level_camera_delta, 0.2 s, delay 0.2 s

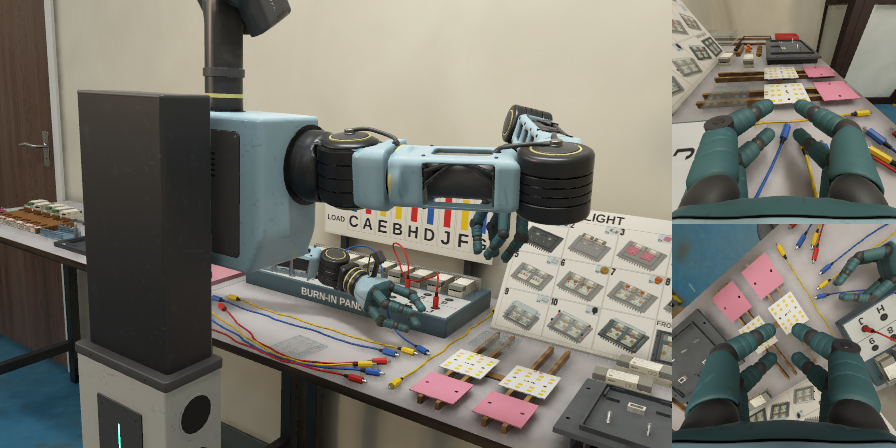R 286 270 1046, -20 98 -7, -33 0 94, 16, tips 19 -16 131, 19 16 131, -19 16 131, -19 -16 131. L 165 439 1150, 71 25 -66, -68 -1 -73, 20, tips 19 18 131, 19 -18 131, -19 -18 131, -19 18 131. Base. Camera 504, 1 22 98, 100 -3 0

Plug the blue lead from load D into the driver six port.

R500500500500500500499t500500500i500500500m500500500r500500500 L504518496499498498499i500500500m500500500r500500500 B500500500
